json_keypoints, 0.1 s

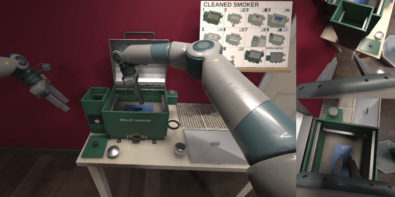R 720 -177 185, -10 -29 -95, -94 34 0, 19. L 813 207 180, 7 -42 -90, -99 -17 0, 70. Base. Head -18 34. Camera 142 -26 606, 79 -26 -56, -31 -95 0
{"right": {"points": [732.3, -142.0, 298.7, 738.4, -183.6, 184.5, 701.3, -170.1, 184.5]}, "left": {"points": [803.6, 257.1, 288.3, 768.0, 198.9, 179.7, 857.0, 214.5, 179.7]}, "base": [0.0, 0.0, 0.000], "head": [-0.313, 0.594]}

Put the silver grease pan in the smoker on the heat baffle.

{"right": {"points": [691.2, -199.5, 329.0, 704.5, -237.4, 213.0, 656.4, -219.9, 213.1]}, "left": {"points": [803.6, 255.9, 288.7, 768.0, 198.0, 180.0, 857.0, 213.6, 180.1]}, "base": [-0.1, 0.1, 0.000], "head": [-0.310, 0.594]}
